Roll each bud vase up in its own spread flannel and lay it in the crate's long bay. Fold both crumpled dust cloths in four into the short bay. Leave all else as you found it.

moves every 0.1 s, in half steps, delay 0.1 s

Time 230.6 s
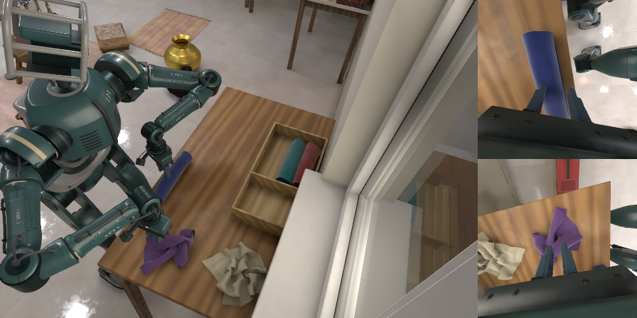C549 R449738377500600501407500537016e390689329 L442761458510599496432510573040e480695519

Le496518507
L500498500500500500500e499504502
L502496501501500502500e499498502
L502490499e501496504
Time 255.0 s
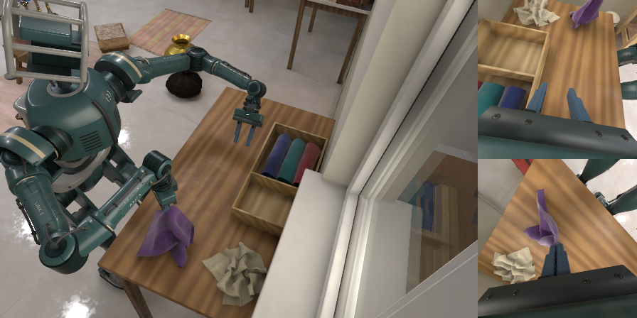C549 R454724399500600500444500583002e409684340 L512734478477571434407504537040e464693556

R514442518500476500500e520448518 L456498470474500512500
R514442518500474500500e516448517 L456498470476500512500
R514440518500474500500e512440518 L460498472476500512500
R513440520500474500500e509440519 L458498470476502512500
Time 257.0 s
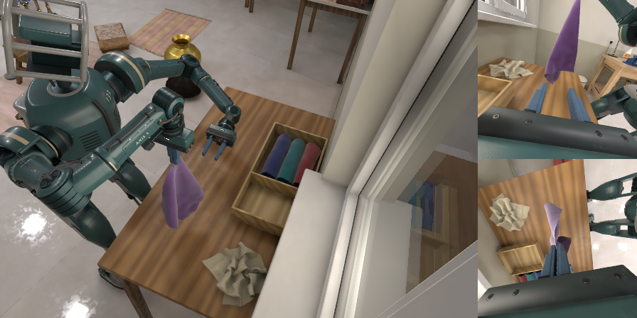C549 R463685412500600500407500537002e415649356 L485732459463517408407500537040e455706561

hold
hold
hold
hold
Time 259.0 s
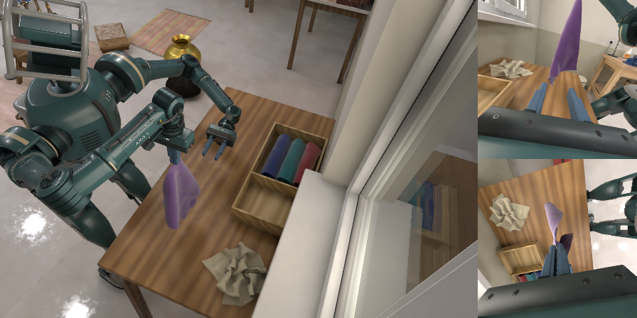C549 R463685412500600500407500537002e415649356 L485732459463517408407500537040e455706561

hold
hold
hold
hold
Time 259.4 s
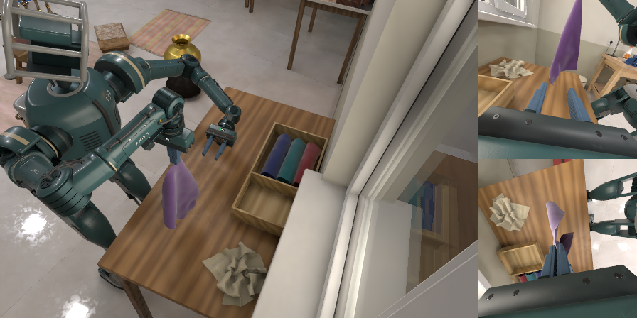C549 R463685412500600500407500537002e415649356 L485732459463517408407500537040e455706561

hold
hold
hold
hold
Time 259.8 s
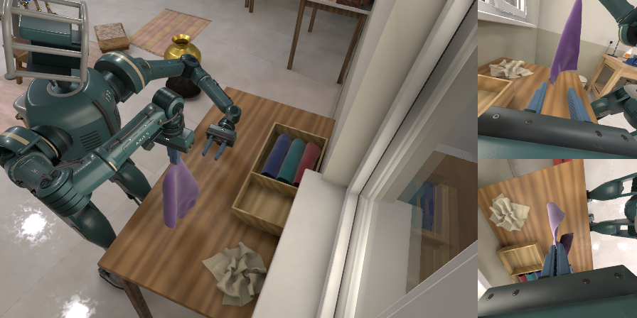C549 R463685412500600500407500537002e415649356 L485732459463517408407500537040e455706561

hold
hold
hold
hold
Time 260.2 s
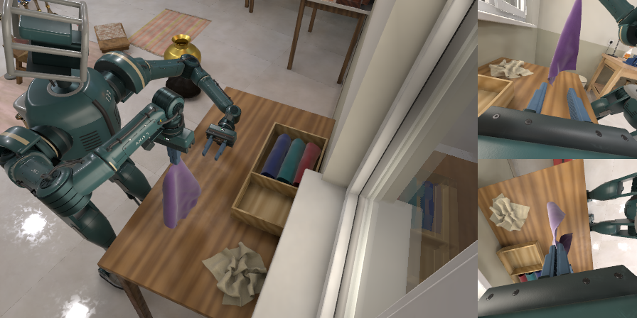C549 R463685412500600500407500537002e415649356 L485732459463517408407500537040e455706561

hold
hold
hold
hold
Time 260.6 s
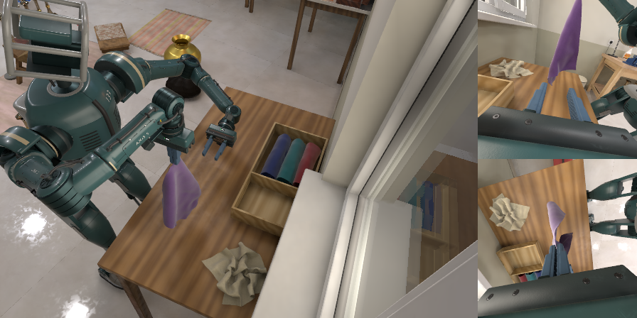C549 R463685412500600500407500537002e415649356 L485732459463517408407500537040e455706561

hold
hold
hold
hold
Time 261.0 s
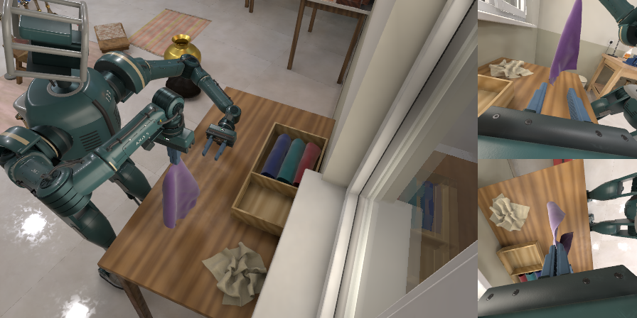C549 R463685412500600500407500537002e415649356 L485732459463517408407500537040e455706561

hold
hold
hold
hold
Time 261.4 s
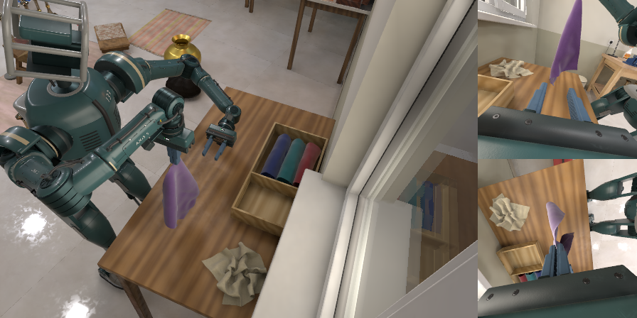C549 R463685412500600500407500537002e415649356 L485732459463517408407500537040e455706561

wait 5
R498500499500502500500 L501500498
R498500501500506500500 L499498498
R498500501500512500500 L499498496e496510499
R497500503500518500500 L499500496501498498500e496510499
R497500503500522500500 L497502495e496508501
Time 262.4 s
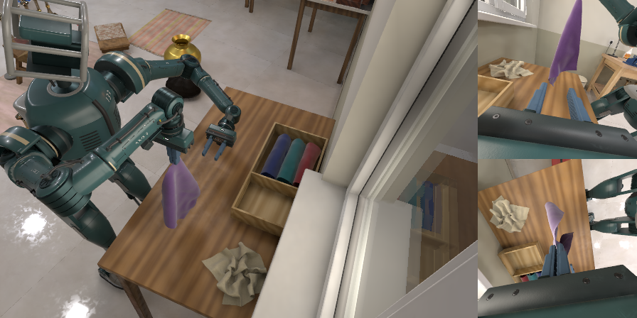C549 R462685412500600500410500543002e415648356 L485732458464517408407500537040e455708561

R498500501500522500500 L495498495e496508501
R498500501500524500500 L494498492502498501500e496510499
R497500503500524500500 L496500491
R495500503500524500500 L495500488500498500500
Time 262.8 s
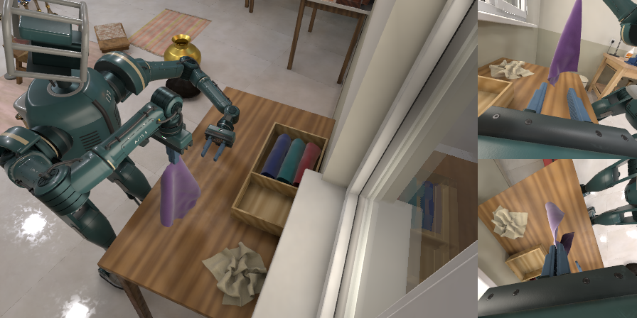C549 R462685412500600500417500556002e414647356 L485732457465518408407500536040e454709561

R495500503500524500500 L493500488500498500500
R497498503500526500500 L491498487502496501500
R497498503500526500500 L492498485502496499500
R497500503500524500500 L492498483502496499500
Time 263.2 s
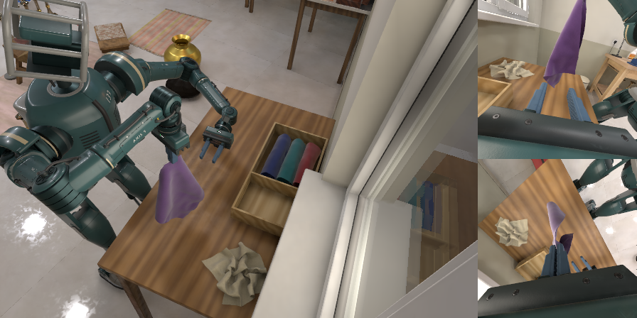C549 R461685413500600500431500572002e414646356 L483731454467519407406500534040e454709561

R495502503500524500500 L493500481502496499500
R495500503500524500500e493488502 L490498483500496500500
R495500503500524500500 L490498483500496500500
R497498503500524500500 L491498481502494499500
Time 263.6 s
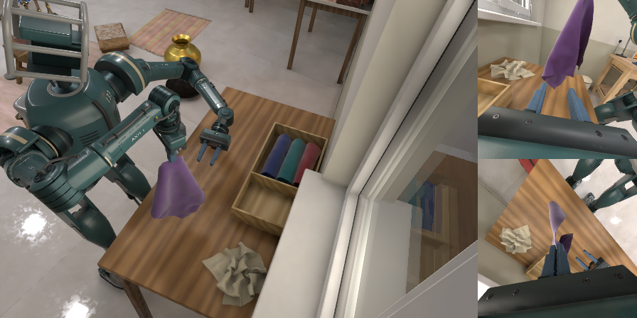C549 R460685414500600500445500583002e412644357 L481731450470520407405500531040e454710560

R497500503500526500500 L491498481
R497500503500526500500 L491498481502496499500
R495500503500524500500 L491500481502496501500
R495500503500524500500 L491498481502494501500
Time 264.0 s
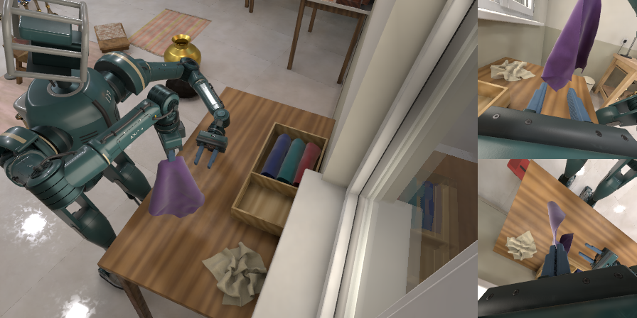C549 R459685414500600500462500592002e412643357 L479731446473522406404500528040e455710560

R497500503500526500500 L490498483
R497500503500526500500 L492498483501496498500
R497500503500524500500 L492500485501496498500
R495500503500524500500e493486502 L493498486502496501500
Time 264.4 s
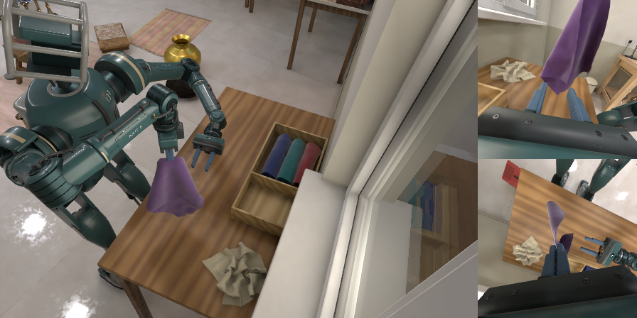C549 R458685415500600500480500598002e411642357 L477731442476523406403501524040e455710559

R495500503500524500500 L493498488502498501500
R495498503500524500500 L493498488502498499500
R497500503500524500500 L494500490
R497500503500524500500 L496500491500498500500
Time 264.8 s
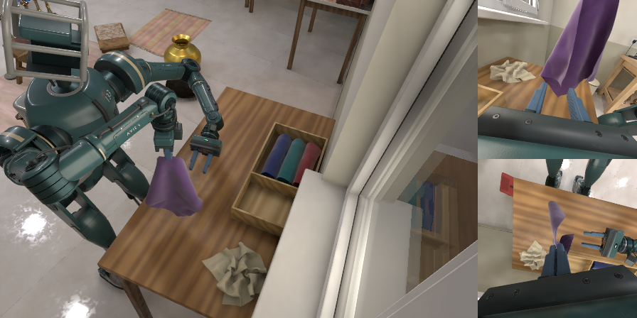C549 R458685416500600500497500600002e410639358 L476731439478524405403501523040e456709558

R497500503500524500500 L498500493500498500500
R497500503500524500500 L497500495
R497500503500520500500
R498500501500514500500 L499500498500498500500
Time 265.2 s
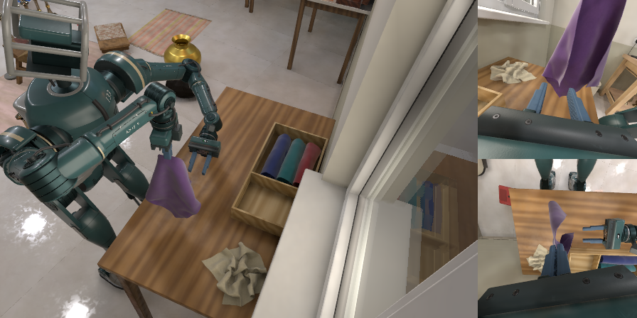C549 R457685416500600500513500599002e410638358 L475731438479524405402501522040e457710558

R498500501500508500500 L499500496
R498500499500504500500 L499500498
R500500500
hold
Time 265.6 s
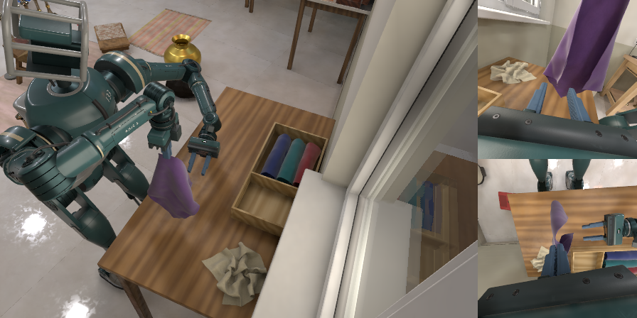C549 R456685417500600500520500598002e409638358 L475731437480524405402501521040e457710558

hold
hold
hold
hold
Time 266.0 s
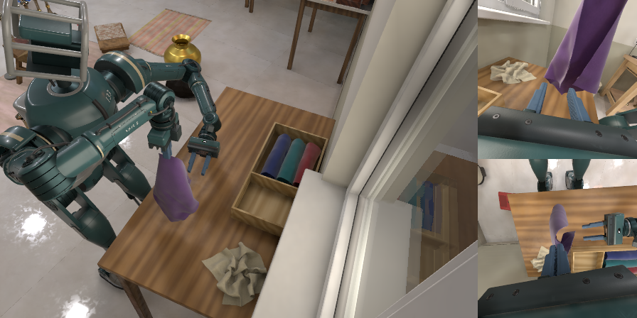C549 R457685417500600500520500598002e409638358 L475731437480524405402501521040e457710558

hold
hold
hold
hold
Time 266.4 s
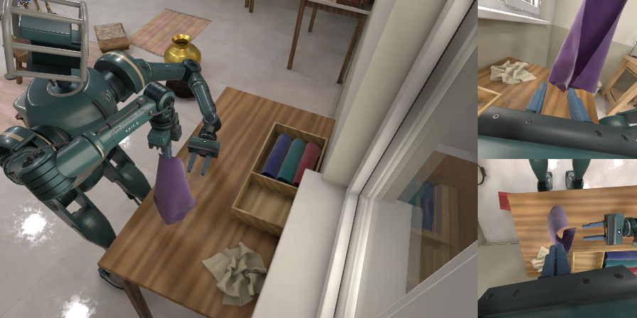C549 R457685417500600500520500598002e409638358 L475731437480524405402501521040e457710558

hold
hold
hold
hold
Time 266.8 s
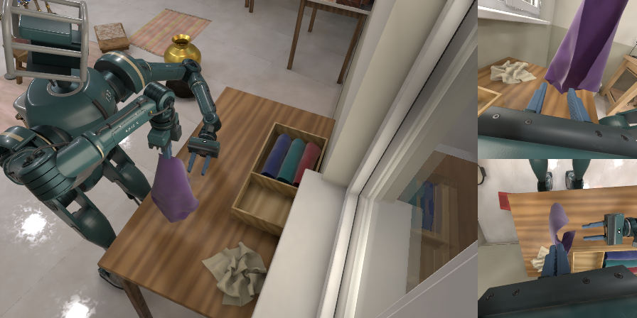C549 R457685417500600500520500598002e409638358 L475731437480524405402501521040e457710558

hold
hold
hold
hold
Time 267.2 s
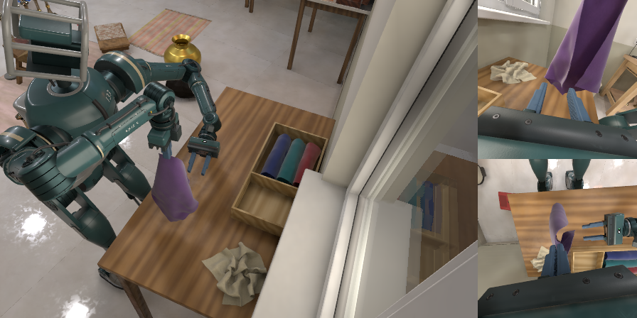C549 R457685417500600500520500598002e409638358 L475731437480524405402501521040e457710558

hold
hold
hold
hold
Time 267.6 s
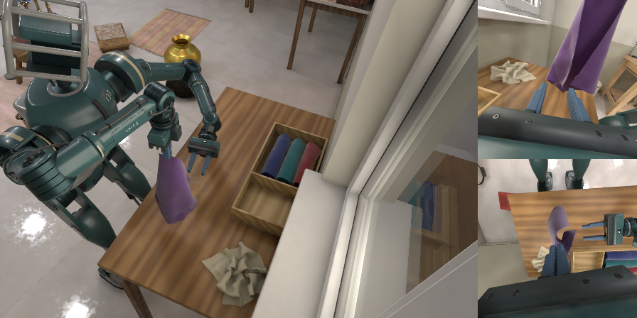C549 R457685417500600500520500598002e409638358 L475731437480524405402501521040e457710558

hold
hold
hold
hold
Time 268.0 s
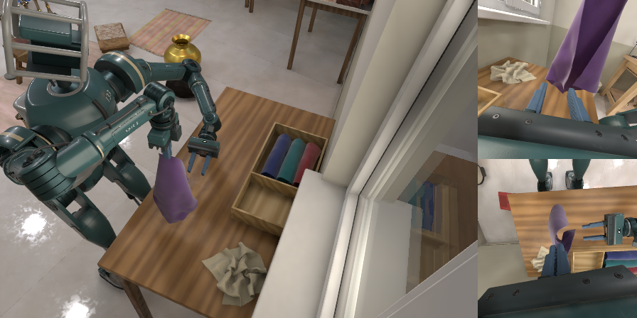C549 R457685417500600500520500598002e409638358 L475731437480524405402501521040e457710558

hold
hold
hold
hold
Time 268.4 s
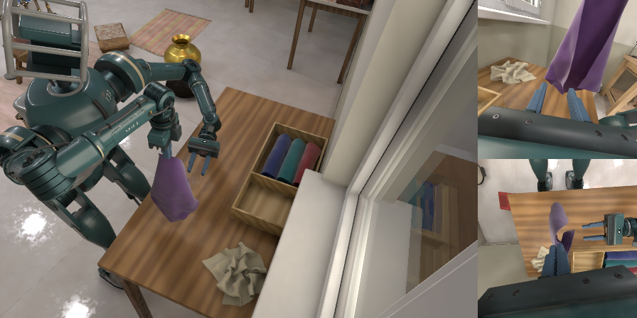C549 R457685417500600500520500598002e409638358 L475731437480524405402501521040e457710558

hold
hold
hold
hold
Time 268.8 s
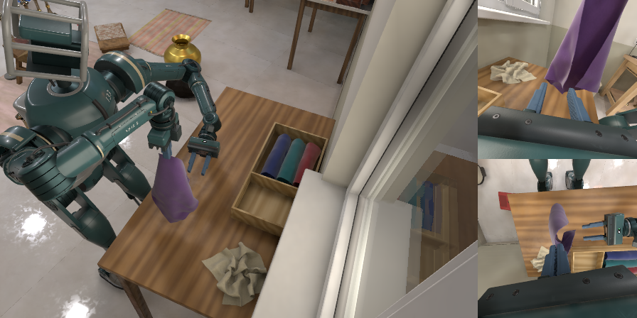C549 R457685417500600500520500598002e409638358 L475731437480524405402501521040e457710558

hold
hold
hold
hold
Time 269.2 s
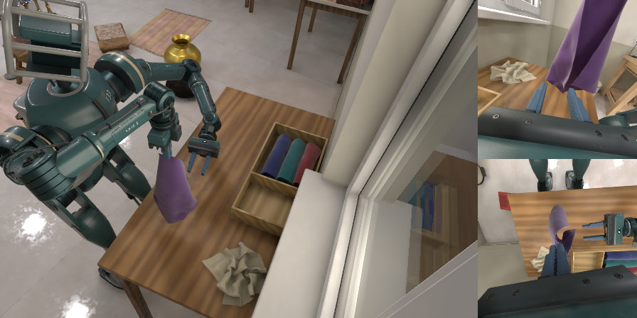C549 R457685417500600500520500598002e409638358 L475731437480524405402501521040e457710558

hold
hold
hold
hold
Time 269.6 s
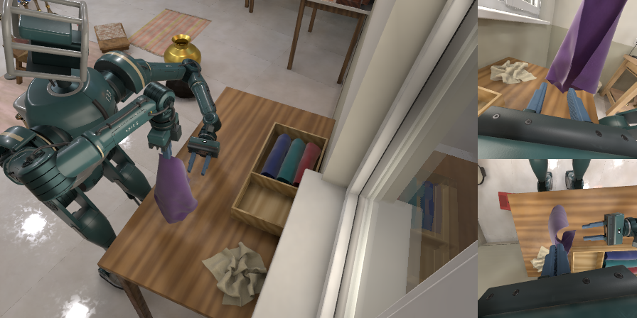C549 R457685417500600500520500598002e409638358 L475731437480524405402501521040e457710558

hold
hold
hold
hold
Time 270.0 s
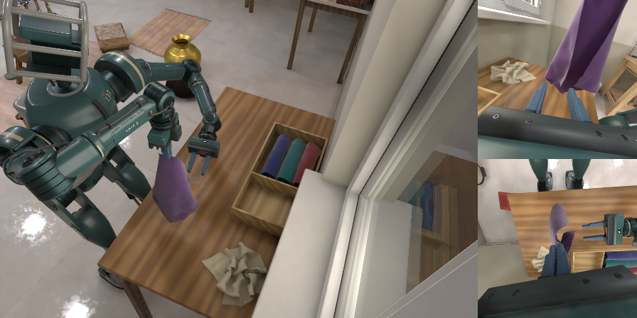C549 R457685417500600500520500598002e409638358 L475731437480524405402501521040e457710558

hold
hold
hold
hold
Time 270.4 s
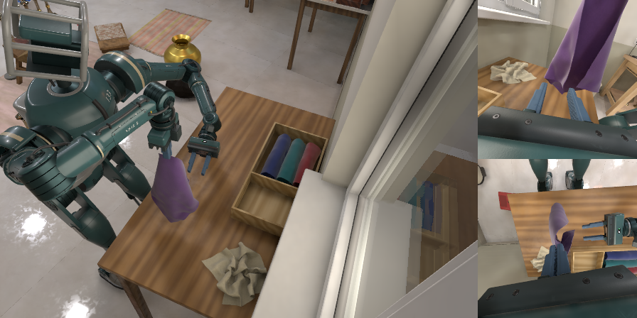C549 R457685417500600500520500598002e409638358 L475731437480524405402501521040e457710558

hold
hold
hold
hold
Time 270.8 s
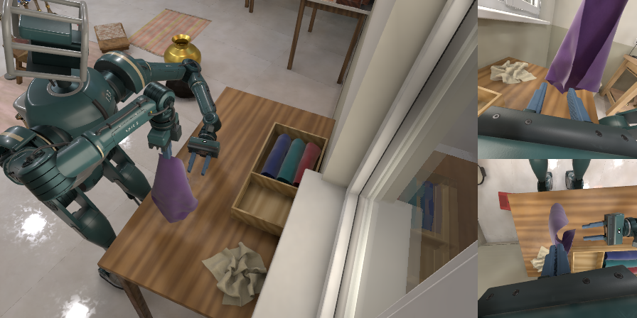C549 R457685417500600500520500598002e409638358 L475731437480524405402501521040e457710558

hold
hold
hold
hold
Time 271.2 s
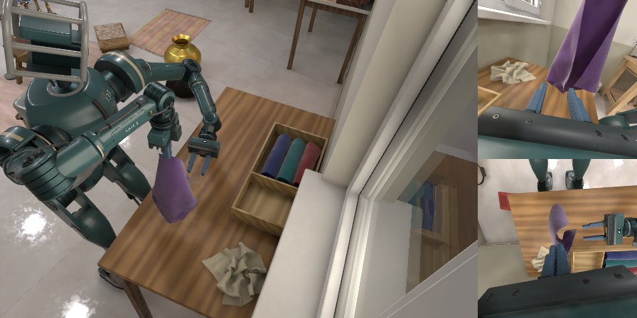C549 R457685417500600500520500598002e409638358 L475731437480524405402501521040e457710558

hold
hold
hold
hold
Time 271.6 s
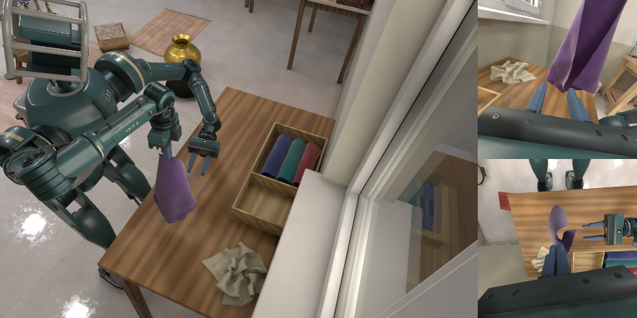C549 R457685417500600500520500598002e409638358 L475731437480524405402501521040e457710558

hold
hold
hold
hold
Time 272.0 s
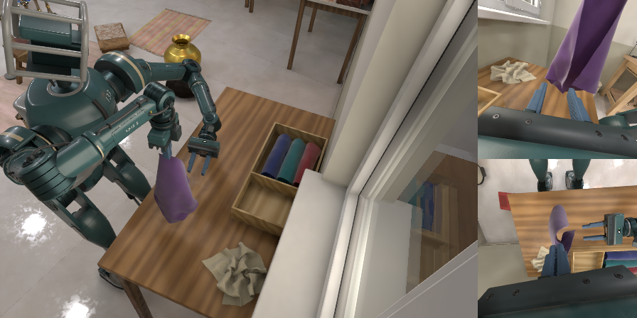C549 R457685417500600500520500598002e409638358 L475731437480524405402501521040e457710558

hold
hold
hold
hold
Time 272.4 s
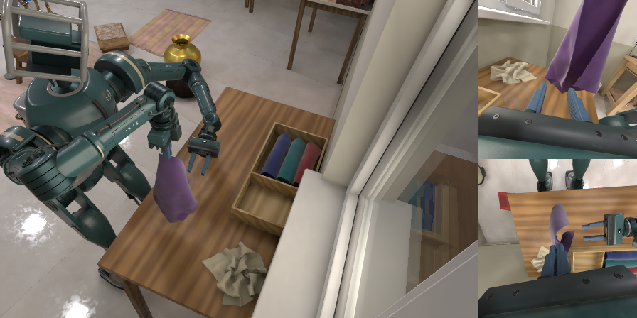C549 R457685417500600500520500598002e409638358 L475731437480524405402501521040e457710558

hold
hold
hold
hold
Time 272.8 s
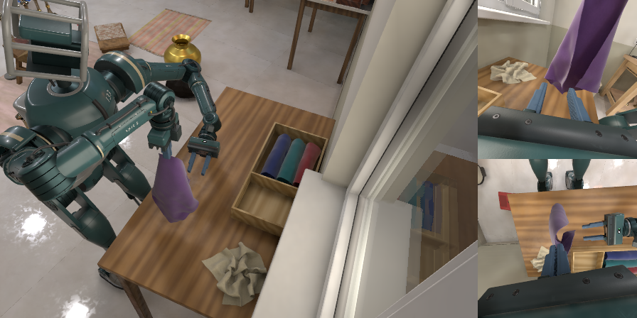C549 R457685417500600500520500598002e409638358 L475731437480524405402501521040e457710558

hold
hold
hold
hold
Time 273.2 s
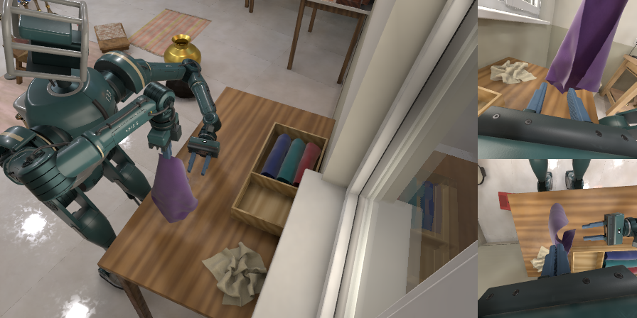C549 R457685417500600500520500598002e409638358 L475731437480524405402501521040e457710558

hold
L498500499500500500494
L495500496
L489502493500500500496
L484500491
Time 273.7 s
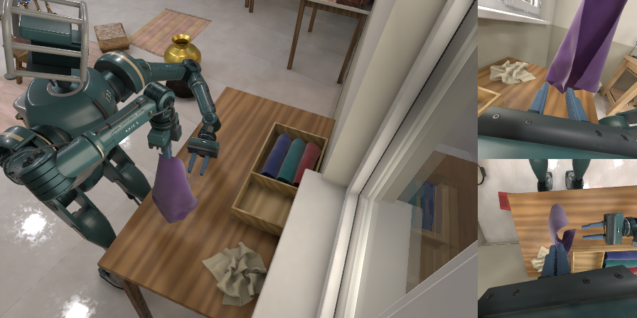C549 R457685417500600500520500598002e409638358 L474731437480524405402501521032e457710557

L480500488
L481502487
L481504485
L486504482
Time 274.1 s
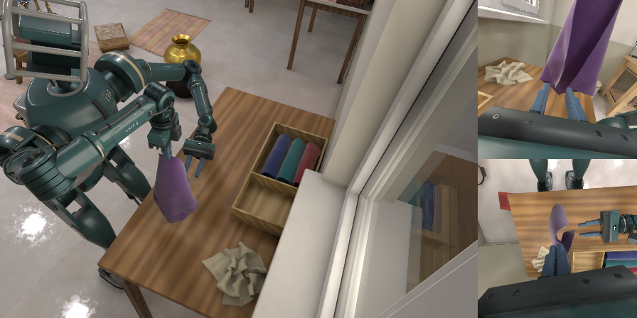C549 R457685417500600500520500598002e409638358 L470731434480524405402501521032e458710556

L489506478
L494506478
L496504478
L495504482
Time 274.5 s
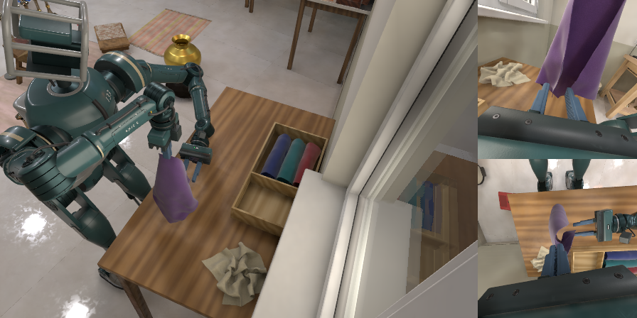C549 R457685417500600500520500598002e409638358 L468732429480524405402501521032e460712553

L497504487
L498504491
hold
hold
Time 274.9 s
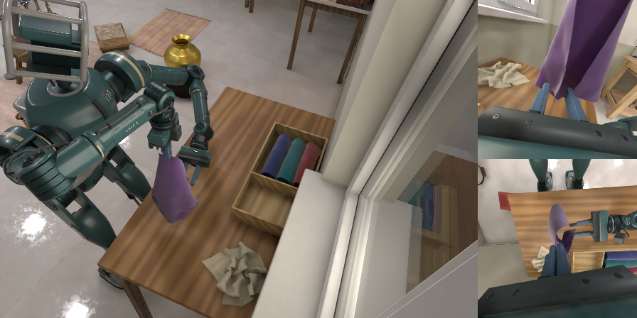C549 R457685417500600500520500598002e409638358 L468733427480524405402501521032e461713551

hold
L500500500500500500494
hold
L500500500500500500494
L500500500500500500494
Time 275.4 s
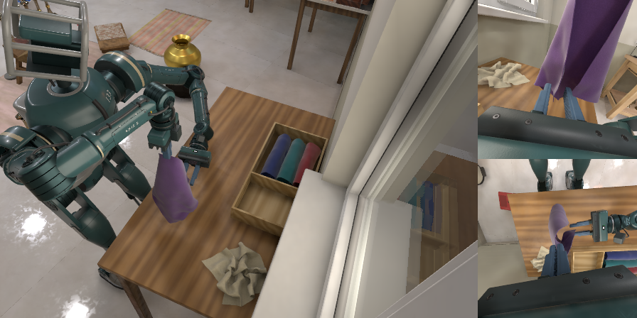C549 R457685417500600500520500598002e409638358 L468733427480524405402501521023e461713551

L500498500500500500494
L500500500500500500494
L500500500500500500494
L500500500500500500495
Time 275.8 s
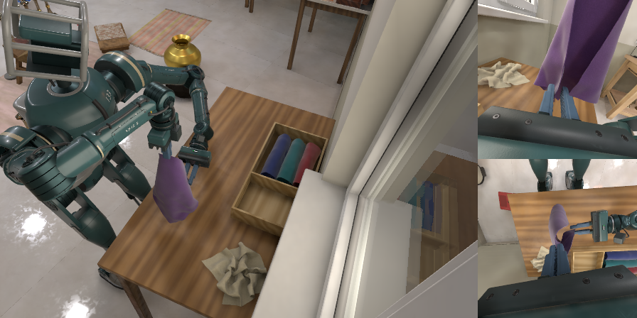C549 R457685417500600500520500598002e409638358 L468733427480524405402501521011e461713551

L500500500500500500496
L500500500500500500497
hold
L500500500500500500497
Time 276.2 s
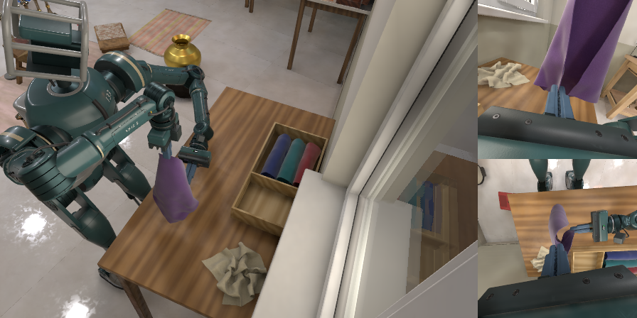C549 R457685417500600500520500598002e409638358 L468733427480524405402501521002e461713551

hold
hold
L500500500500500500504
hold
hold
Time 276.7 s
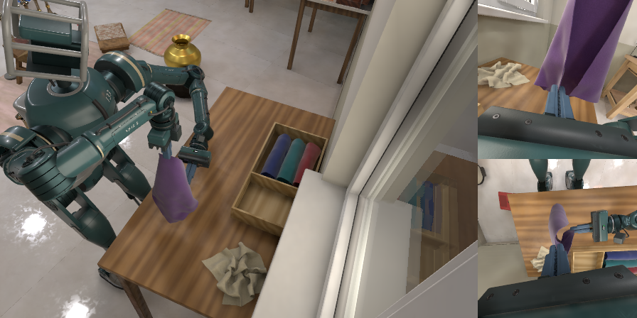C549 R457685417500600500520500598002e409638358 L468733427480524405402501521002e461713551

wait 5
R500500500501498498500 L501498504502500499500
R499500498501496496500 L502498507507502498500
R499502498501492496500 L504496509509502498500
R499504496503488497500 L503496511511502497500
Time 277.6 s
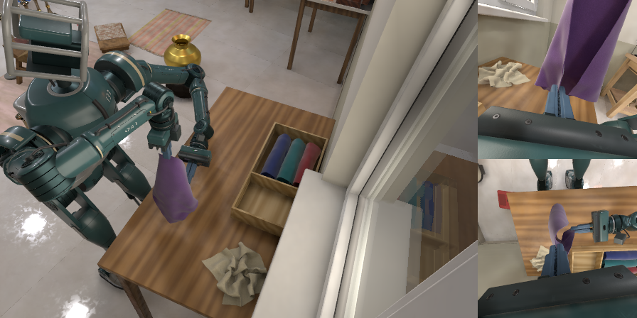C549 R456685416502600500518499598002e409638357 L468733428480527406402501521002e462710552

R497504495503486497500 L504494516514502495500
R498504493504484495500e487504486 L507494519516502496500
R498506493504480493500 L508492523518502495500
R498508493505478491500 L508488525521502493500
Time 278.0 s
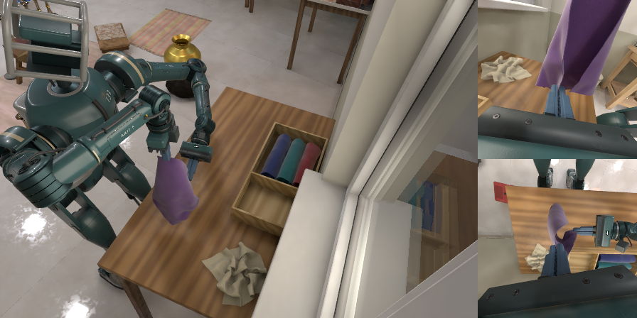C549 R456686415505600503507497600002e406640354 L469731432480537410403501523002e464703554

R497510495505478491500 L510486525523502492500
R497510495505476491500 L508486525523504492500
R497512495505474491500 L509488527524504494500
R500512494505476491500 L510486525524502494500
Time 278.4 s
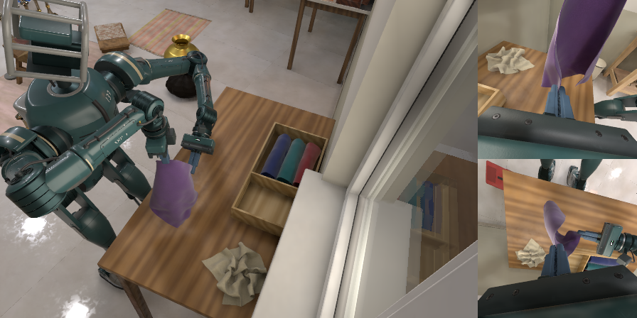C549 R455688414511599508489494599002e404644349 L471728437480553417403503525002e465696555

R500512494505476491500 L508484523523502492500
R499512496505476491500 L506484522523504492500
R499512498505476491500 L506484522522504494500
R499514498505474491500 L508482523522502494500e508472494
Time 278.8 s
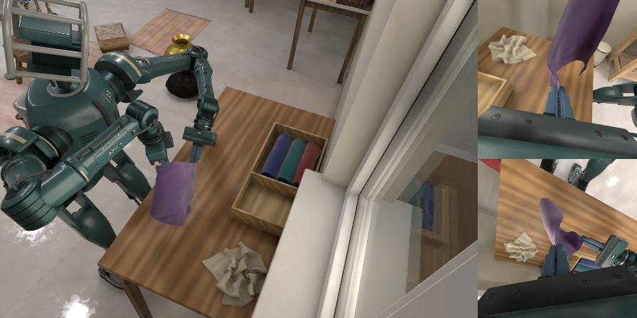C549 R455691413516598513471492595002e402648345 L473725443482567428404503527002e466690554

R501514496505474491500 L508482523523502492500e509472490
R499516498506476491500 L506482522523504492500e512470485
R501516498506476491500 L507484521523504492500e512478485
R500516500505476491500 L507480521525502492500e514478485
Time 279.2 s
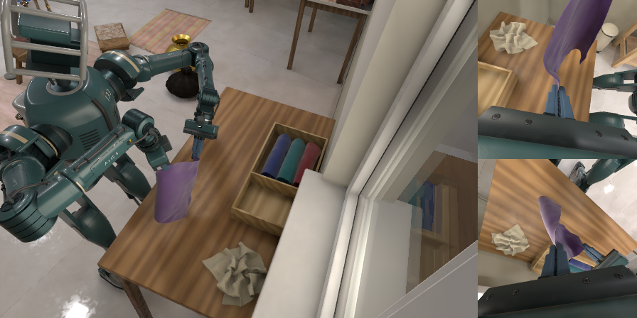C549 R455694412519596520453491588002e400653340 L474721448485579441405504530002e468685552

R500514500505476491500 L505480520524502494500
R500518500504474493500e491518487 L505482520522502494500
R502514501505474491500e493516488 L505480518523504492500
R501518502505476491500e493522486 L505480520525504492500
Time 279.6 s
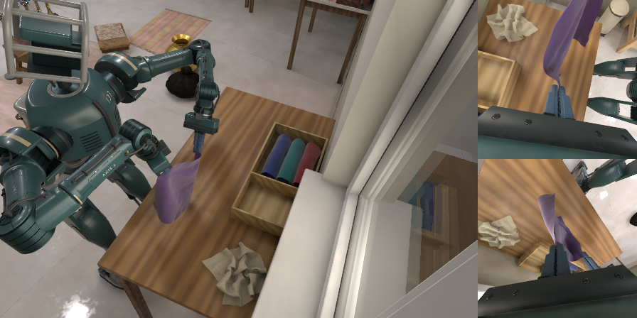C549 R455697412521594526439491579002e399656338 L475717451488588454405503531002e470681549

R502518501505476491500 L504480518524502494500
R503518503505476491500 L504478516522502494500
R503518503505476491500 L504478516523504492500
R503518503505476491500 L504478516523502492500
